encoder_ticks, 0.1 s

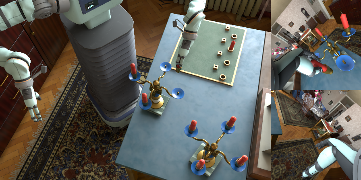R joints -29 90 31 125 84 -80 81, 360 -471 337, 0 0 -100, 90 -43 1, 81, tips 12 -8 104, 17 86 105, 4 87 105. L joints 54 60 -50 104 97 -62 16, 490 155 279, 1 -8 -100, -62 78 -6, 12, tips 13 -29 104, 21 -53 105, 6 -53 105. Torso joints 352. Base. Camera 986 -367 1258, -44 24 -87, 57 82 -6
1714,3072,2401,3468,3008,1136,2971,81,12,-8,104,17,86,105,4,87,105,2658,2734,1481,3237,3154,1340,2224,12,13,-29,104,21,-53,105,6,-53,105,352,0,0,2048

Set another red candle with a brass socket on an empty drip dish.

1713,3071,2402,3468,3008,1136,2970,81,12,-8,104,17,87,105,4,87,105,2733,2655,1463,3145,3148,1313,2260,0,16,-56,91,18,-39,100,5,-40,99,352,0,0,2048
